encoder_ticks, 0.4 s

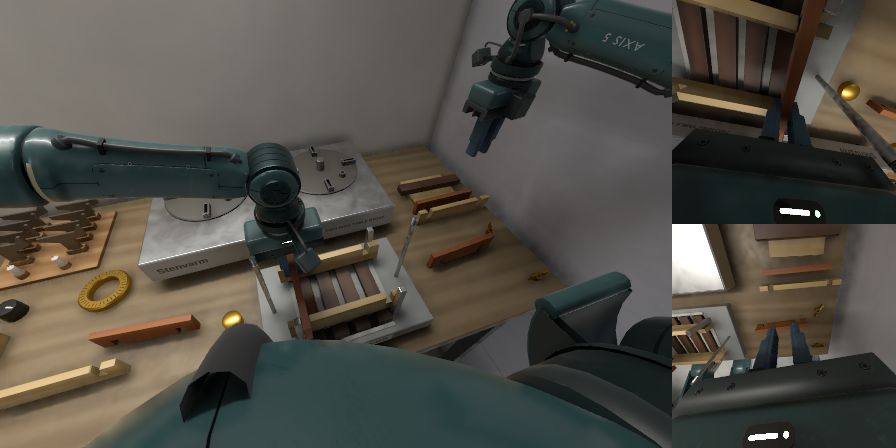R joints 116 70 -108 91 -81 96 12, 450 -430 1037, 0 0 -100, 14 -99 0, 18. L joints 97 9 -106 102 94 -75 -89, 374 -29 913, 1 0 -100, 0 100 0, 11. Torso joints 390. Base. Head -18 48. Camera 104 -24 1316, 64 -21 -74, -31 -95 0
3364,2847,815,3087,1121,3136,2183,18,3157,2154,846,3210,3114,1199,1037,11,390,0,0,2048,1843,2593

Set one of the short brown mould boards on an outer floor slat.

3364,2847,815,3087,1122,3137,2183,18,3132,2143,810,3197,3085,1235,1041,0,390,0,0,2048,1844,2593
